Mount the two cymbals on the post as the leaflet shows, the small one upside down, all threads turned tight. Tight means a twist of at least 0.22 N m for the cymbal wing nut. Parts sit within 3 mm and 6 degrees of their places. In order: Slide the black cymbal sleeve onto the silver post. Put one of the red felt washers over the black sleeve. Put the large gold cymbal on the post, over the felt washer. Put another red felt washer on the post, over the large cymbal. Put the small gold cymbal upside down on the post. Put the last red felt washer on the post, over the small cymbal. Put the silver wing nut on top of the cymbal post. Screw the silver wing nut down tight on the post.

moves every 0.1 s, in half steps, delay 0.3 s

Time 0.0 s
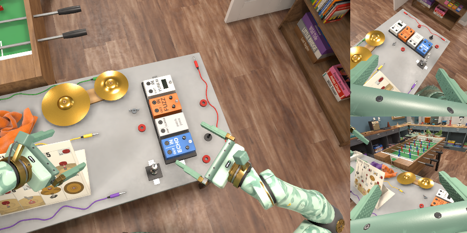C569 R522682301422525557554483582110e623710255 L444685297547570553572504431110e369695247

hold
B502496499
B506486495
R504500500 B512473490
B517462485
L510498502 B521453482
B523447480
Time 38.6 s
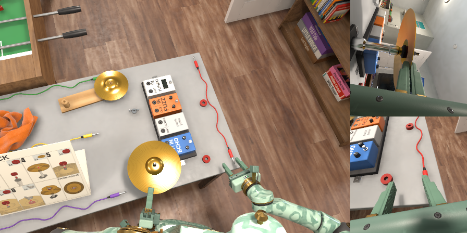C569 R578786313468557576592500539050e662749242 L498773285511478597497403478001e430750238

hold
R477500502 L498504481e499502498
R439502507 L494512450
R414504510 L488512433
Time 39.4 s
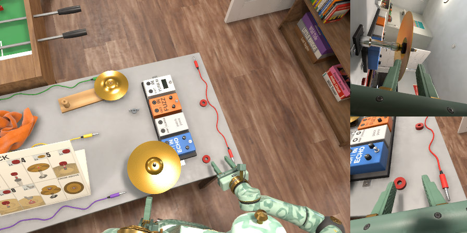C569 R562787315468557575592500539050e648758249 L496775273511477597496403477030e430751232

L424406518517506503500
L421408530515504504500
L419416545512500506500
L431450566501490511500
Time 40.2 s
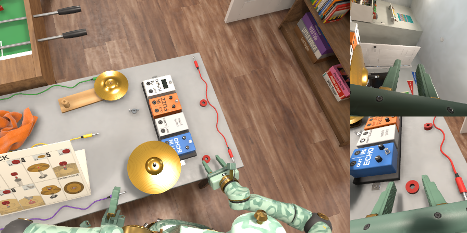C569 R558788316468557575592500539050e644759251 L468750286513470594508405469030e412714245

L506502625469488495500
L506486625470494492500
L507480623471496489500
R499500498 L508474620473498489500
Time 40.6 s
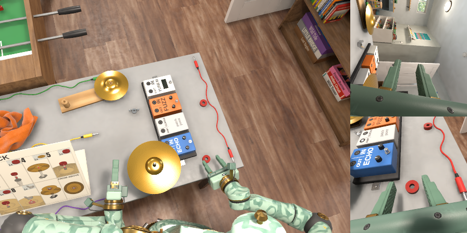C569 R558788316468557575592500539050e644759251 L467754313498491600513401492030e413713250

L508468620474500488500
L509468608478500486500
L508470587483502488500
L505478557488502493500e507504519
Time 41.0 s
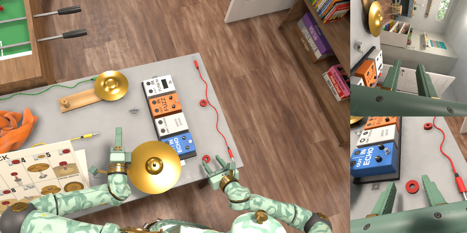C569 R558788315468557576592500539050e644759251 L468749339496511599506401512030e414710255

L503488525
hold
L502500499499500498500
hold
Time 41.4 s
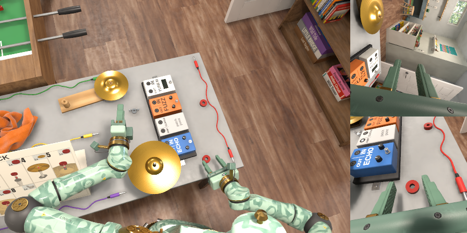C569 R558788316468557575592500539050e644759251 L469744353497520598500402520030e415712258

hold
R500514504500498500500
R498530510
R494540516
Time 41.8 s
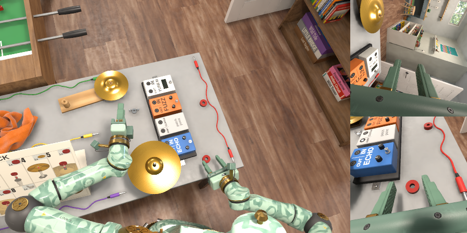C569 R558788316468557575592500539050e644759250 L469745353497521598499402521030e415712258

R493546519
R494540516
R494530512
R496516506
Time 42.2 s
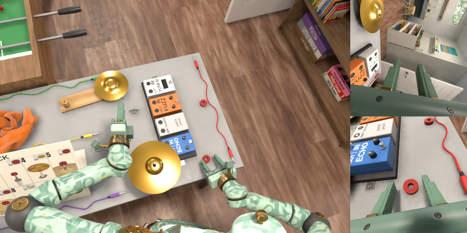C569 R557796319468557575592500540050e642760251 L469745353497521598499402521030e415712258

hold
hold
hold
R502498499500500500460
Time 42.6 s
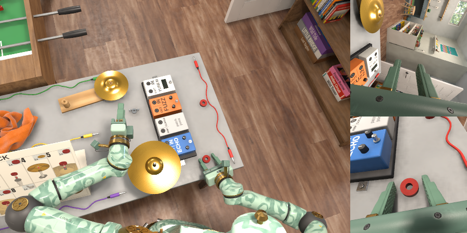C569 R556800321468557575592500540050e641761252 L469744353497521598499402521030e415712258

R500498500500500500460
R500500500500500500460
R500500500500500500490
R499482498500500500490
R499452498500500500490
R486424493500496500500
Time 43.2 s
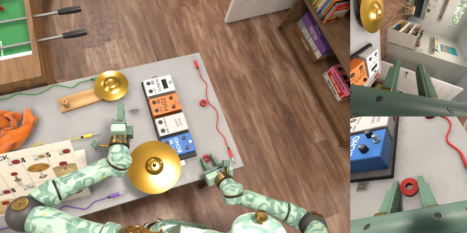C569 R557800321468558575592500540033e641760252 L469745353497521598499402521030e415712258

R460406481500490500500
R437400470500486500500
R424400465500484500500
R413406461500480500500
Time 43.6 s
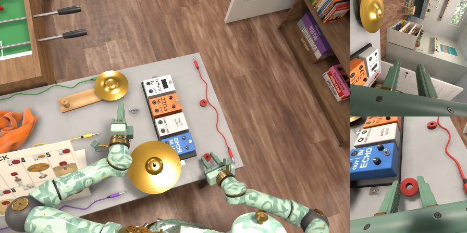C569 R553786319465558574590500543033e640758255 L469744353497521598499402521030e415712258

R404414461500474500500
R393426460500468500500
R382442456500460500500
R390454455500458500500
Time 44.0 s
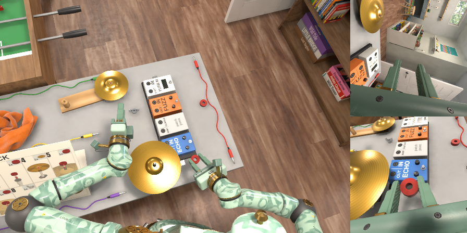C569 R534765311454558568583500556033e627757265 L469745353497521598499402521030e415712258

R413462457498464501500e448474531
R446474470499476503500e466484518
R476488487
R496498495500496500500
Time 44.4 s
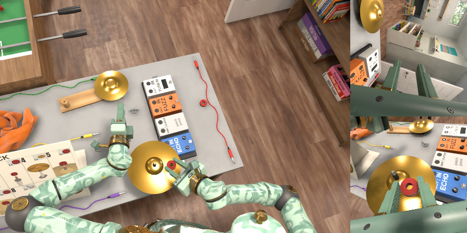C569 R511754301437558552563500577033e612750275 L469745353497521598499402521030e415712258

hold
hold
R489502510
R478504519
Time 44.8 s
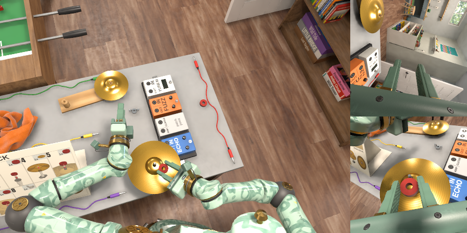C569 R508753300434558548559500581033e611749276 L469744353497521598499402521030e415712258

R470510525501502502500
R465516525
R477522517
R492524506
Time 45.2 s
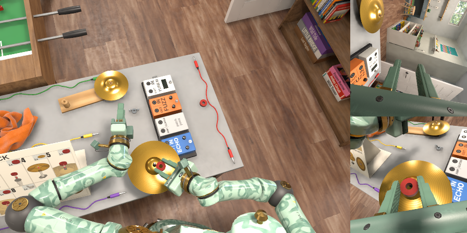C569 R504754303434558549560500580033e607748277 L469745353497521598499402521030e415712258

R500516500
hold
hold
hold
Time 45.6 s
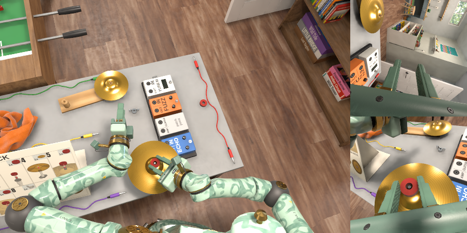C569 R501759306434557549560500580033e606749276 L469745353497521598499402521030e415712259

R500500500
R500502500
R499506498
R499508498
R500510500
R502510499
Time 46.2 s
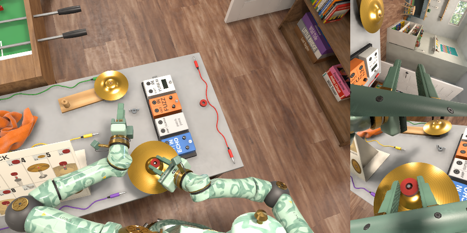C569 R500759306434557549560501580033e606749276 L469745353497521598499402521030e415712258

R502510499
R502510499
R502510499
R502510499
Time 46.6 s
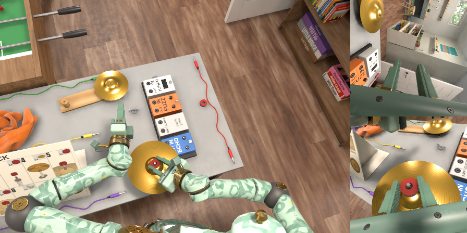C569 R500762306434557549560501580033e606750275 L469745353497521598499402521030e415712258

R502510499
R500510500
R500506500e497506493
R501502497
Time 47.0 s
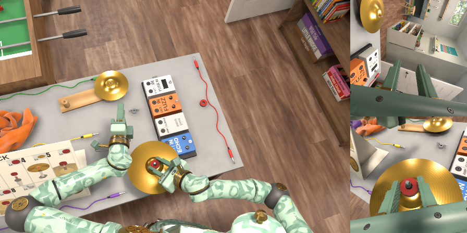C569 R500764306434557549560501580033e607751275 L469745353497521598499402521030e415712258

R500500500
R500500500
hold
hold
